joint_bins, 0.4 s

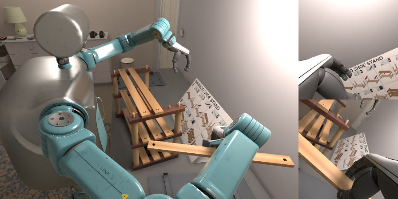R joints 84 61 -69 92 106 -71 -37, 508 -282 288, 0 0 -100, 43 90 0, 31, tips 15 24 124, 21 70 125, 4 71 125. L joints 102 32 -69 98 65 -94 72, 553 117 419, 2 -17 -99, -99 -15 0, 46, tips 15 -16 125, 21 -77 126, 4 -78 125. Torso joints 337. Base. Camera 174 -598 767, 24 80 -55, 96 -28 0

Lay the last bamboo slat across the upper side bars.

159 110 134 137 109 112 200 44 128 128 128 128 128 128 128 128 128 131 126 130 133 130 122 134 123 128 128 128 128 128 128 128 128 128 128 128 128 128
